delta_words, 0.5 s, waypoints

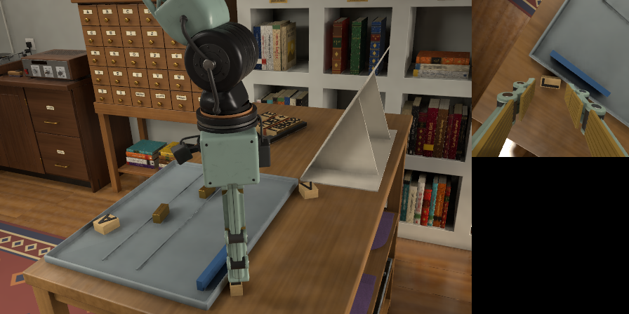R -26 464 631, 0 100 0, -5 0 100, 58. Camera 533, -2 41 91, 100 6 0

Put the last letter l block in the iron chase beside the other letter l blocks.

R right 1 down 19 tipaway 0 close 5
